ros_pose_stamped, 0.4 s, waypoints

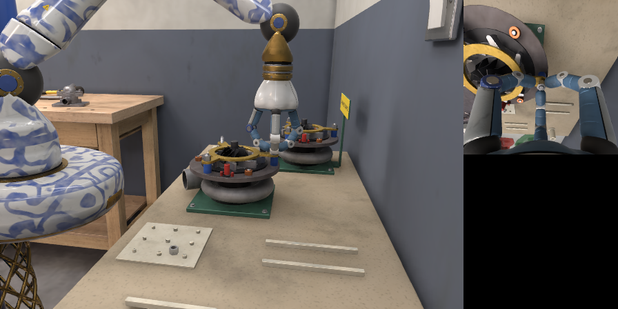R 539 143 114, -1 0 -100, 91 -43 -1, 18, tips 0 -17 133, 14 8 133, -15 8 133. Base. Camera 580 -574 317, -17 94 -28, 98 18 1
pose: {position: {x: 0.5391, y: 0.1425, z: 0.1143}, orientation: {x: -0.844, y: -0.536, z: 0.004, w: 0.001}}
gripper: {position: 0.0179}
thumb: {thumb_x: 0.0000, thumb_y: -0.0174, thumb_z: 0.1328}
index: {index_x: 0.0141, index_y: 0.0079, index_z: 0.1327}
middle: {middle_x: -0.0150, middle_y: 0.0085, middle_z: 0.1332}
base: {forward: 0.0000, left: 0.0000, turn_left: 0.000}

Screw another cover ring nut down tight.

pose: {position: {x: 0.5396, y: 0.1422, z: 0.1150}, orientation: {x: -0.511, y: -0.860, z: 0.000, w: 0.001}}
gripper: {position: 0.0187}
thumb: {thumb_x: 0.0000, thumb_y: -0.0170, thumb_z: 0.1327}
index: {index_x: 0.0146, index_y: 0.0084, index_z: 0.1327}
middle: {middle_x: -0.0145, middle_y: 0.0078, middle_z: 0.1331}
base: {forward: 0.0001, left: -0.0001, turn_left: 0.000}
